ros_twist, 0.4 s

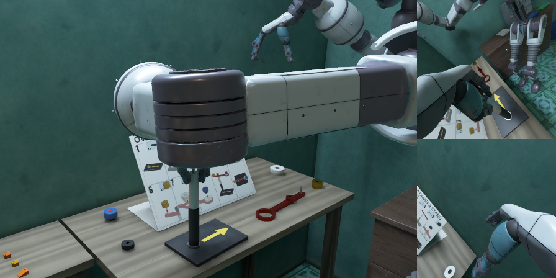R 592 -382 468, 0 0 -100, 100 0 0, 119, tips 21 -14 152, 34 130 154, 9 130 155. L 543 249 224, 0 0 -100, 43 90 0, 16, tips 22 -38 153, 34 -75 154, 8 -75 154. Camera 33 1042 627, 48 -82 -31, -86 -51 1

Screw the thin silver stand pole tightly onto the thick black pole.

right_twist: {linear: {x: 0.000, y: -0.001, z: 0.000}, angular: {x: 0.00, y: 0.00, z: 0.00}}
right_gripper: {position: 0.119}
right_thumb: {thumb_x: 0.000, thumb_y: 0.000, thumb_z: 0.000}
right_index: {index_x: 0.000, index_y: 0.000, index_z: 0.000}
right_middle: {middle_x: 0.000, middle_y: 0.000, middle_z: 0.000}
left_twist: {linear: {x: -0.001, y: -0.001, z: 0.000}, angular: {x: -0.01, y: 0.02, z: -2.01}}
left_gripper: {position: 0.002}
left_thumb: {thumb_x: -0.001, thumb_y: 0.022, thumb_z: 0.009}
left_index: {index_x: 0.002, index_y: -0.012, index_z: 0.005}
left_middle: {middle_x: 0.000, middle_y: -0.011, middle_z: 0.004}
